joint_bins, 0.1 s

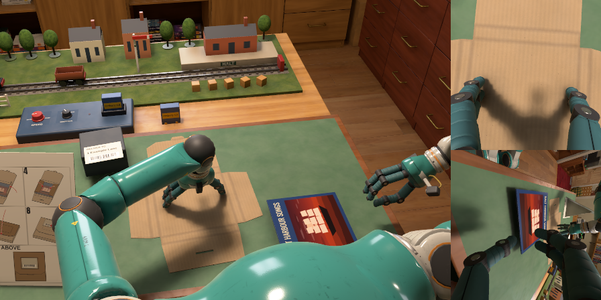R joints -31 93 33 99 -29 67 81, 357 -401 93, 15 77 -61, 12 60 79, 28, tips 0 -23 146, 12 22 147, -12 22 147. L joints 95 29 -67 84 -123 85 -23, 585 -15 17, 35 -2 -94, -10 -99 -2, 126, tips 0 76 145, 12 -74 147, -12 -77 146. Torso joints 413. Base. Camera -270 212 920, 72 -26 -65, -35 -94 0

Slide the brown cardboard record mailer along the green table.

128 128 128 128 128 128 128 57 128 128 128 128 128 128 128 128 128 128 126 128 126 128 128 129 239 128 128 128 128 128 128 128 128 128 128 128 128 128
